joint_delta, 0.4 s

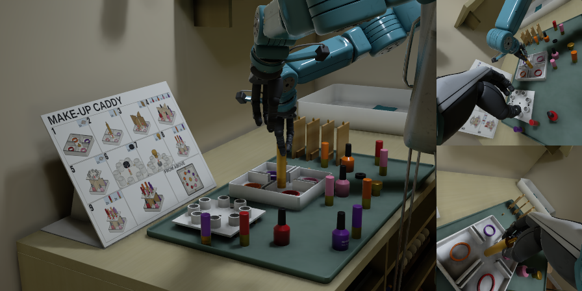R joints 58 -17 -83 42 31 -105 138, 456 0 119, 0 0 -100, 23 -97 0, 12, tips 9 32 123, 25 60 125, 5 59 125. L joints 66 82 -84 131 69 -41 8, 356 260 258, 0 0 -100, -71 71 0, 35, tips 15 -22 124, 24 -72 125, 6 -72 125. Torso joints 467. Base. Camera -208 1301 562, 52 -80 -28, -84 -54 -2

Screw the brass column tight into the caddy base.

R501498501497500499500501t500499500i500501500m500501500 L500500500500500500500501t500500500i500500500m500500500
